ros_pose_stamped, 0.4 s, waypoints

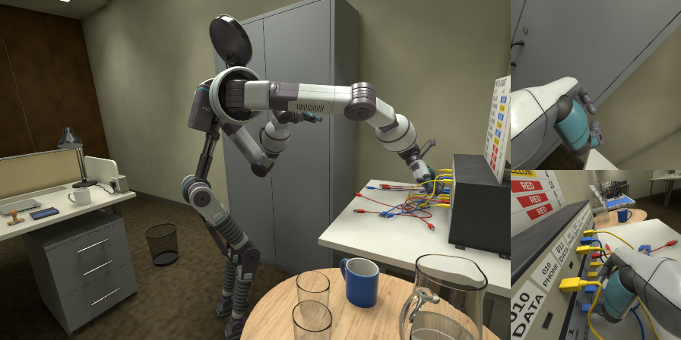R 775 -625 842, 30 -61 -73, -93 -35 -9, 0, tips 21 45 133, 27 72 136, 9 55 79. L 532 -138 1160, 85 -40 -33, -42 -91 0, 7, tips 24 -39 133, 27 -78 135, 9 -54 93. Base. Camera -336 -1244 1251, 38 89 -24, 91 -40 -7
right_pose: {position: {x: 0.7746, y: -0.6246, z: 0.8423}, orientation: {x: 0.756, y: -0.543, z: 0.323, w: 0.173}}
right_gripper: {position: 0.0000}
right_thumb: {thumb_x: 0.0207, thumb_y: 0.0447, thumb_z: 0.1335}
right_index: {index_x: 0.0267, index_y: 0.0725, index_z: 0.1364}
right_middle: {middle_x: 0.0089, middle_y: 0.0554, middle_z: 0.0793}
left_pose: {position: {x: 0.5316, y: -0.1380, z: 1.1599}, orientation: {x: 0.798, y: -0.175, z: 0.563, w: 0.127}}
left_gripper: {position: 0.0069}
left_thumb: {thumb_x: 0.0239, thumb_y: -0.0388, thumb_z: 0.1331}
left_index: {index_x: 0.0265, index_y: -0.0781, index_z: 0.1354}
left_middle: {middle_x: 0.0089, middle_y: -0.0541, middle_z: 0.0926}
base: {forward: 0.0000, left: 0.0000, turn_left: 0.000}

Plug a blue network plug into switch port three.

right_pose: {position: {x: 0.7763, y: -0.6276, z: 0.8406}, orientation: {x: 0.755, y: -0.544, z: 0.322, w: 0.174}}
right_thumb: {thumb_x: 0.0271, thumb_y: 0.0648, thumb_z: 0.1226}
right_index: {index_x: 0.0312, index_y: 0.0510, index_z: 0.1236}
right_middle: {middle_x: 0.0089, middle_y: 0.0549, middle_z: 0.0795}
left_pose: {position: {x: 0.5335, y: -0.1399, z: 1.1589}, orientation: {x: 0.798, y: -0.175, z: 0.563, w: 0.126}}
left_gripper: {position: 0.0068}
left_thumb: {thumb_x: 0.0240, thumb_y: -0.0387, thumb_z: 0.1331}
left_index: {index_x: 0.0266, index_y: -0.0782, index_z: 0.1354}
left_middle: {middle_x: 0.0089, middle_y: -0.0540, middle_z: 0.0926}
base: {forward: -0.0001, left: 0.0000, turn_left: 0.000}
